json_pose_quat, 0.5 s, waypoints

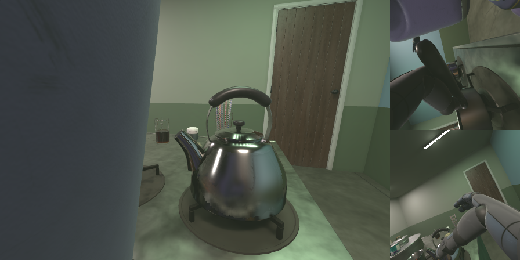R 452 -34 355, -36 91 -21, 82 41 39, 83, tips 17 -11 104, 26 92 107, 7 92 107. L 148 505 97, 78 32 -54, -42 90 -8, 15, tips 16 -19 105, 26 -50 107, 7 -50 107. Camera 214 81 248, 49 85 -22, 87 -50 0
{"right": {"position": [0.452, -0.034, 0.355], "rotation": [0.433, -0.297, -0.720, -0.453], "gripper": 0.083, "thumb": [0.017, -0.011, 0.104], "index": [0.026, 0.092, 0.107], "middle": [0.007, 0.092, 0.107]}, "left": {"position": [0.148, 0.505, 0.097], "rotation": [0.475, -0.210, 0.852, 0.068], "gripper": 0.015, "thumb": [0.016, -0.019, 0.105], "index": [0.026, -0.050, 0.107], "middle": [0.007, -0.050, 0.107]}}

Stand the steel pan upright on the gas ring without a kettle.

{"left": {"position": [0.149, 0.505, 0.096], "rotation": [0.477, -0.210, 0.850, 0.068], "gripper": 0.050, "thumb": [0.016, -0.006, 0.105], "index": [0.026, -0.071, 0.106], "middle": [0.007, -0.071, 0.105]}}
